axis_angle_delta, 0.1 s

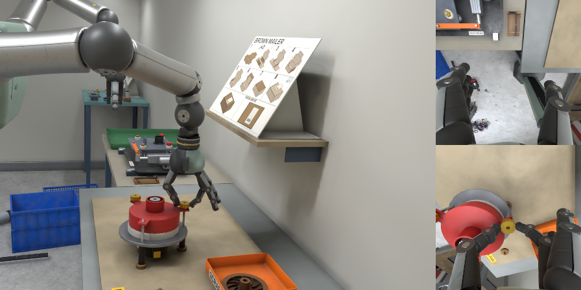R 575 -231 155, 1 -1 -100, 97 -23 1, 24, tips 0 -22 145, 23 87 141, 0 19 147, -23 81 144. L 398 392 312, 0 0 -100, 0 -100 0, 126, tips 0 76 145, 23 -74 147, 0 -74 147, -23 -74 147. Base. Camera 372 -1280 572, 25 94 -23, 97 -24 8

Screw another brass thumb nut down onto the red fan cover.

right position: 0.0 0.1 0.0; rotation: 0.00 0.00 1.00 17.5; gripper: 2.4; thumb: 0.0 0.0 0.0; index: 0.0 0.0 0.0; middle: 0.0 -0.1 0.0; ring: 0.0 -0.1 0.0
left position: 0.0 0.0 0.0; rotation: 0.55 -0.83 0.06 0.1
base: 0.0 0.0 0.0
